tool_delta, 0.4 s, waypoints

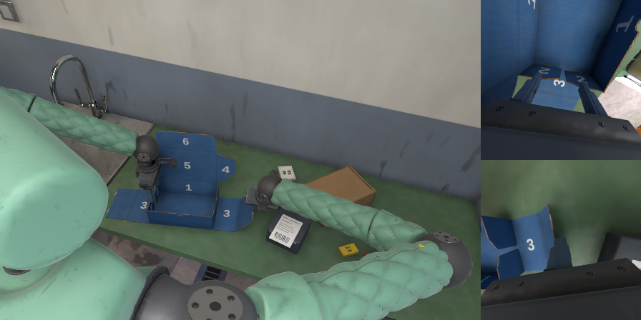R 101 1045 835, -15 91 38, 98 19 -7, 0. L -273 1022 878, 0 100 0, -9 0 -100, 71. Base. Camera 1111, 3 70 72, 100 -4 0

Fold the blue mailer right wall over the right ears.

R503460505540468510500 L498501512499500500501 B500500500
